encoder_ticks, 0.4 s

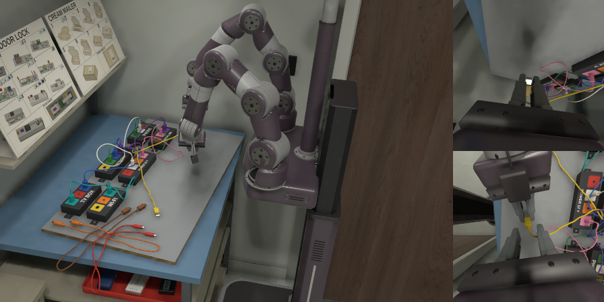R joints -4 14 8 122 28 41 62, 368 -98 191, -5 30 -95, 98 18 1, 36. L joints -20 17 29 118 102 36 -157, 361 -61 130, 11 -66 -74, 98 17 -1, 15. Torso joints 750. Base. Camera -19 1512 1074, 14 -85 -51, -98 -19 6
2000,2207,2136,3436,2362,2514,2757,36,1815,2245,2383,3387,3211,2460,267,15,750,0,0,2048

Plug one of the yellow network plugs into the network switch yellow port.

1989,2254,2172,3426,2388,2458,2713,27,1815,2246,2383,3387,3211,2460,266,5,750,0,0,2048
